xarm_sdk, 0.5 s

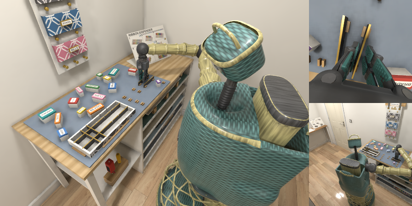R 559 -492 48, 0 0 -100, 97 -26 0, 20. Base. Camera 195 574 768, 18 -73 -66, -96 -27 3
arm.set_servo_cartesian([558.8, -492.1, 48.0, 179.8, -0.1, 74.9])
arm.set_gripper_position(152)
base.move(0.0, 0.0, 0.0)

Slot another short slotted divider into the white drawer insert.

arm.set_servo_cartesian([558.9, -491.7, 44.5, 179.8, -0.2, 74.9])
arm.set_gripper_position(0)
